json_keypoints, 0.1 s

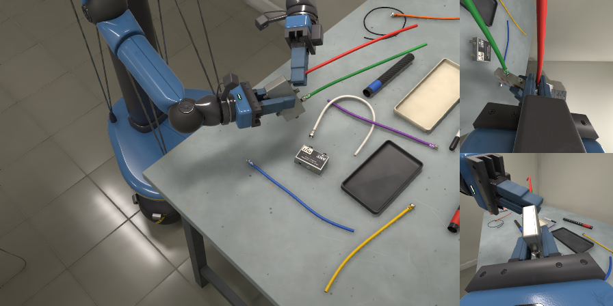R 561 -129 175, 60 80 -5, 80 -59 12, 24. L 574 -108 224, 51 -78 -38, -6 -47 88, 10. Base. Camera 876 -720 932, -35 44 -83, 79 61 -1
{"right": {"points": [489.4, -224.6, 181.2, 543.7, -115.7, 172.3, 578.8, -141.7, 177.6]}, "left": {"points": [513.0, -14.8, 269.1, 572.8, -115.0, 237.0, 574.7, -100.6, 210.3]}, "base": [0.0, 0.0, 0.000]}

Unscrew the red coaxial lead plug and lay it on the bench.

{"right": {"points": [489.8, -223.5, 181.3, 553.4, -121.6, 172.1, 570.1, -133.9, 174.7]}, "left": {"points": [516.8, -30.0, 292.1, 576.8, -115.2, 231.8, 573.4, -103.6, 215.4]}, "base": [0.0, 0.2, 0.000]}
